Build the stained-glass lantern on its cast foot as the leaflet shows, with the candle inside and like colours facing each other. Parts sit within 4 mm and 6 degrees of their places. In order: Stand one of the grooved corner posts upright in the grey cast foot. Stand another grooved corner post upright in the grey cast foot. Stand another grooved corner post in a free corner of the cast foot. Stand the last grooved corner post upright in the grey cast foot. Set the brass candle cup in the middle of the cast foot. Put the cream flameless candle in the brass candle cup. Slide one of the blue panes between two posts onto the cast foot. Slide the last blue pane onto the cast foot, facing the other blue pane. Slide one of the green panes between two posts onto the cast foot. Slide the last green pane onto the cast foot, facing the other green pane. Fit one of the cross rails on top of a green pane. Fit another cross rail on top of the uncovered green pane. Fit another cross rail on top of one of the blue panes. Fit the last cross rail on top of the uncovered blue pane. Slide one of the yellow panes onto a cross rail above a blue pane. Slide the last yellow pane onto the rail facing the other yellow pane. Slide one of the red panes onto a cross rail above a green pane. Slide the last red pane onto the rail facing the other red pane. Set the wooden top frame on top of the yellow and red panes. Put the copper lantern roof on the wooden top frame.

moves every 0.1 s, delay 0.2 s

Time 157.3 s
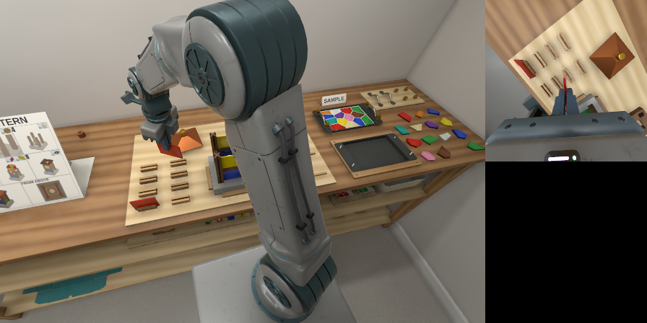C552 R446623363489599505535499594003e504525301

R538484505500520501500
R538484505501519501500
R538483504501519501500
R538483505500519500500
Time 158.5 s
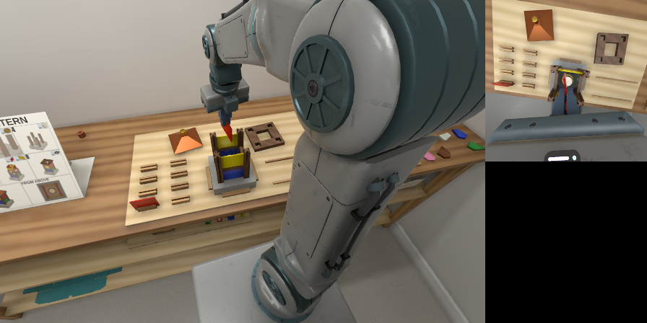C552 R492604369494599514592500539003e525519283

R520518502500511500500
R510522501
R502517500
hold
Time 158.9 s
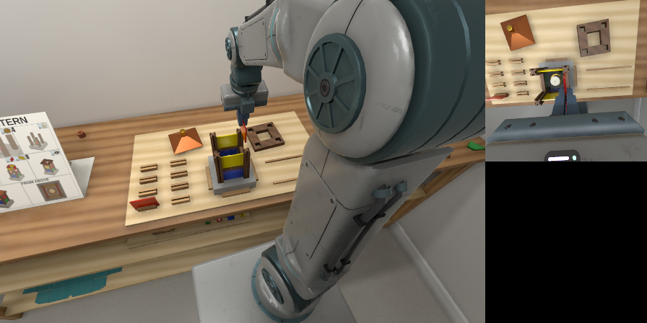C552 R501610370496599515597501523003e526519283

hold
hold
hold
R500502500
R500503500
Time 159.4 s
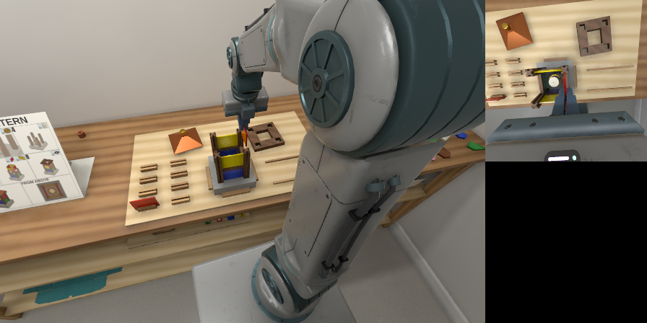C552 R501611370496599515597501523003e526519283

R500505500
R500505500501500500500
R501504499
R501502499500500500500
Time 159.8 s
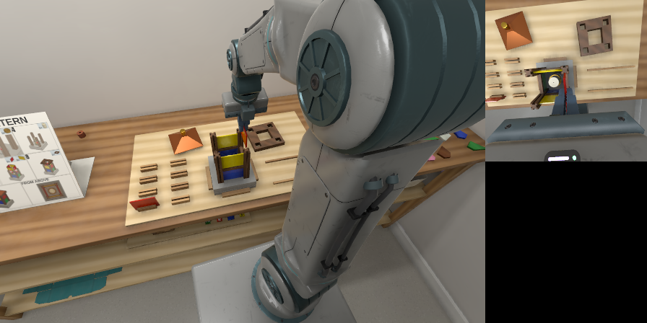C552 R501613370496599515597501523003e525519284

R500502500496500499500
R499506502494500498500
R499513503495500498500
R500520501
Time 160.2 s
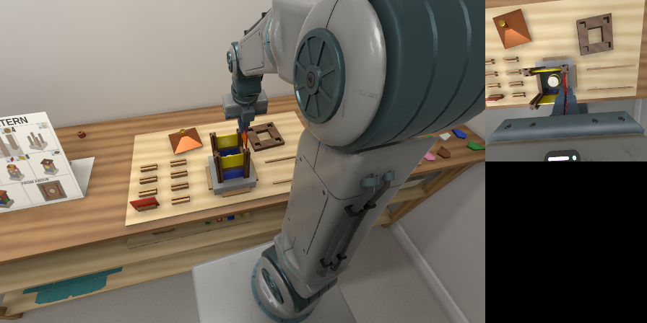C552 R501614370497599511597500523003e524519287

R501529500
R500534500
R500531500
R500522500
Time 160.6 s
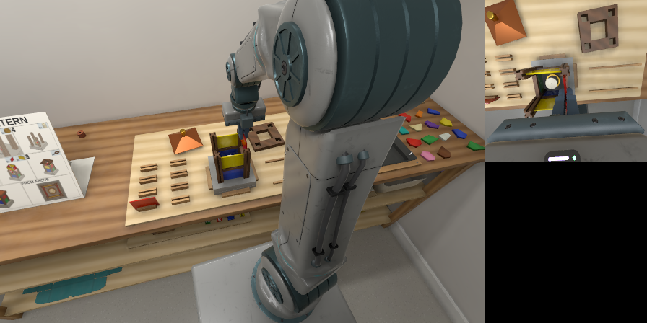C552 R501625371498600509597500523003e520521293

R500511500
hold
R500500500
hold
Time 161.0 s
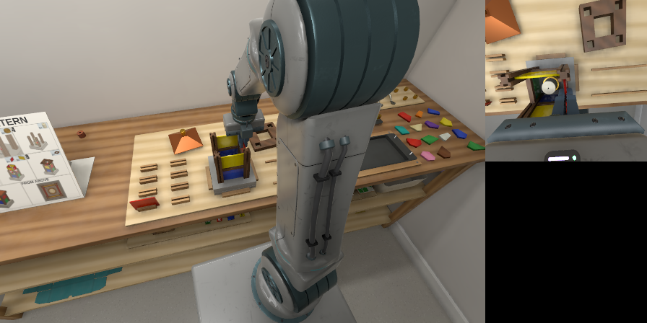C552 R501631371498600509597500523003e519521296

hold
R500500500500500500519
hold
hold
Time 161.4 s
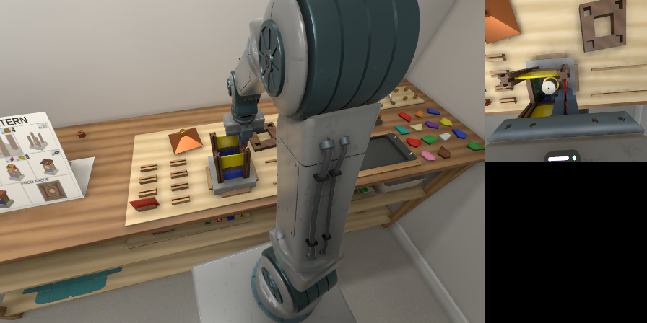C552 R501631371498600509597500523005e519521296

hold
hold
hold
hold
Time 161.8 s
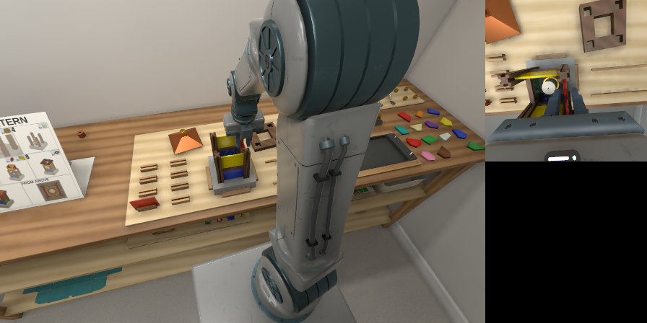C552 R501631371498600510597500523022e519521296

R499483500
R497466498500499500500
R488456494500493500500
R478462489500488500500
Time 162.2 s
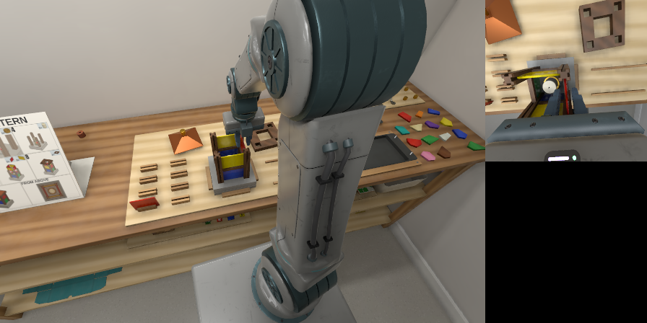C552 R501625370498600510597500524022e521520292

R469480487500483500500
R465497484499481500500
R464509483499480500500
R463513484500480500500
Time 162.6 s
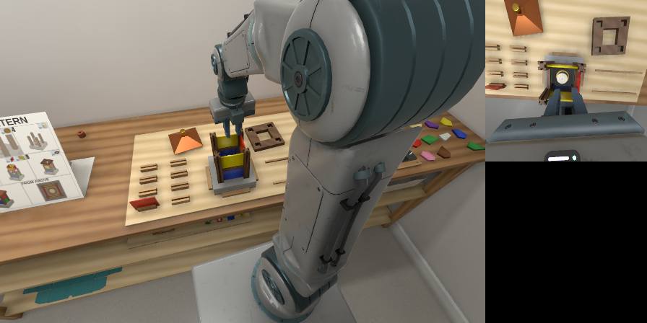C552 R490615365496600509590500543022e522519287

R463514483500480500500
R464514483500480500500
R464513483500480501500
R464513483499479501500
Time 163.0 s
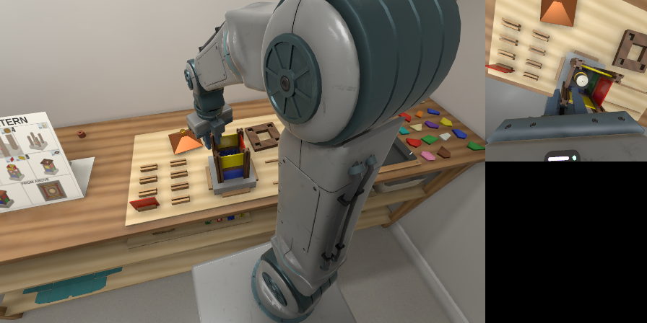C552 R475620358494600507575499566022e519520288

R464513483499479500500
R464514483500480500500
R464514483500480500500e482504506
R464513483500480501500
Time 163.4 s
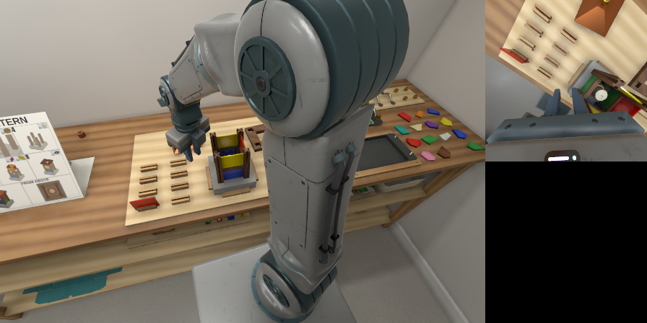C552 R459627350492600505550500587022e514521291

R463513483500480500500
R464513483500480500500
R464513483500480500500
R464513484500480501500
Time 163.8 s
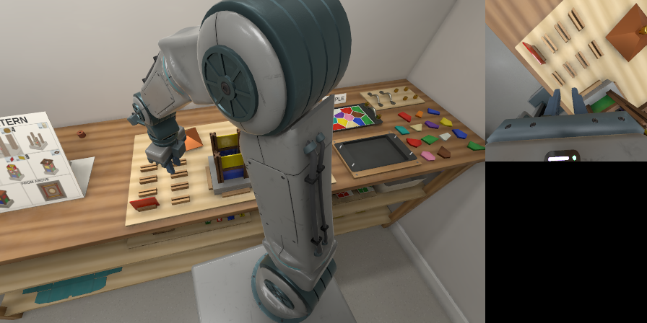C552 R446631344492600503527500596022e505523295

R464514483500480500500
R464514483500480500500
R464514483500480500500
R466515484499481501500
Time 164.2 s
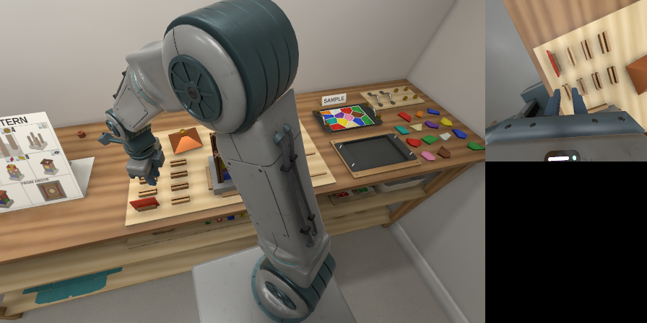C552 R432637338491600500500500600022e497527299

R473522487500485501500
R483527492500491500500
R492521496500495500500
hold
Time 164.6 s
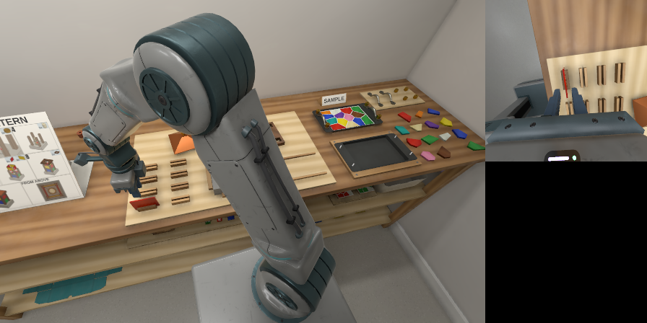C552 R421645332491600498479500598022e488532303

hold
hold
hold
R501510500
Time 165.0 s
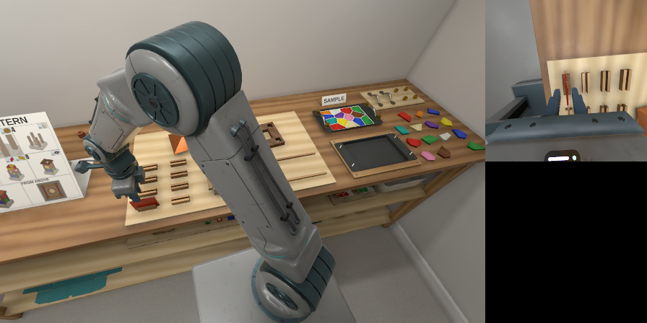C552 R420647332491600498477500597022e487533304

R501519500
R501525500
R500522500
R501515500
R500508500
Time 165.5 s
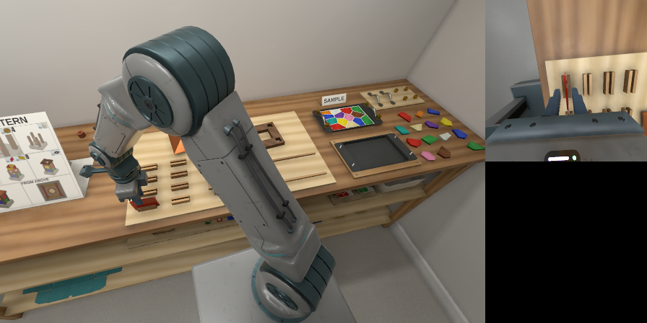C552 R420655332491600498477500597022e483536307

hold
hold
R500499500500500500478
hold
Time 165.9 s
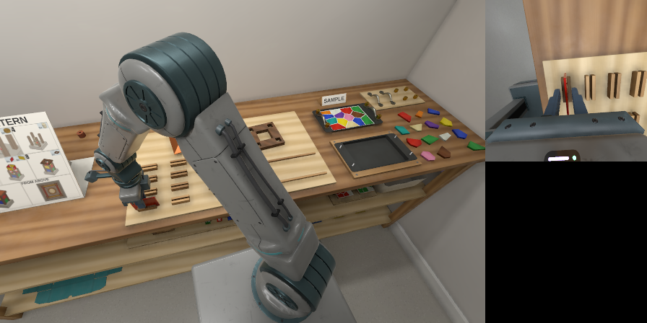C552 R420658332491600498477500597022e482537307

hold
R500500500
hold
hold
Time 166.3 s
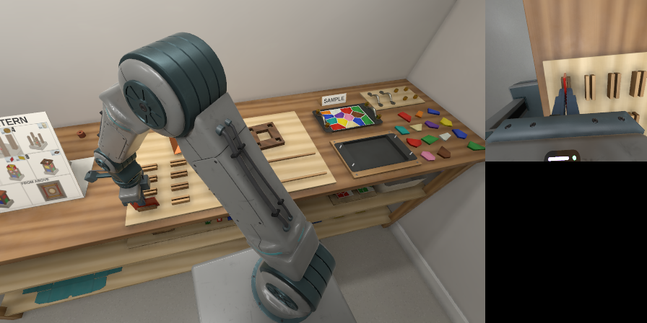C552 R420658332491600498477500597003e482537307

R501483501500501500500
R504466502500503500500
R511455506500508500500
R518459509500514500500
R523468513500518501500
